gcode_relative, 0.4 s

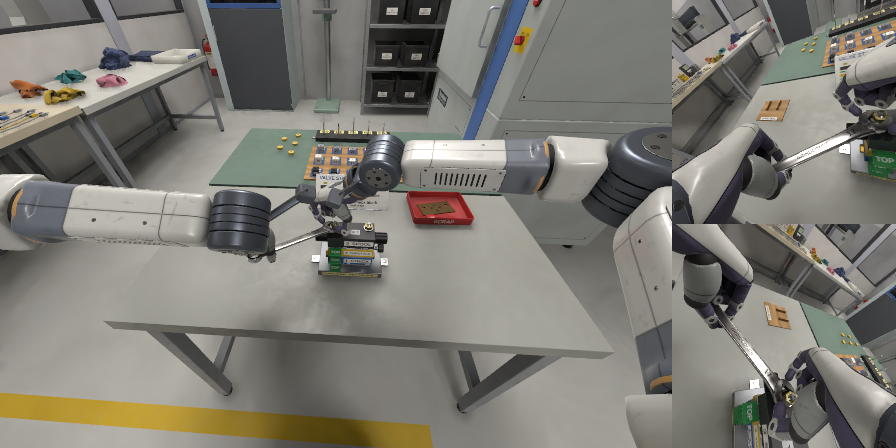R 556 -9 126, -3 0 -100, 68 74 -2, 21, tips 17 22 107, 17 71 108, 6 45 63, -10 43 56, -22 42 51. L 477 117 128, 8 -17 -98, -84 -54 2, 0, tips 11 -41 122, 18 -47 122, 7 -45 62, -11 -44 56, -22 -42 51. Base. Head -2 43. Camera 132 -3 532, 73 -3 -68, -4 -100 0

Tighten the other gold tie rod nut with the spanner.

T1 G91 G1 X0.0 Y0.0 Z0.0 A0.0 B0.0 C0.0 S5.9
T2 G91 G1 X0.3 Y0.8 Z-0.5 A0.1 B-0.1 C-0.2 S0.0
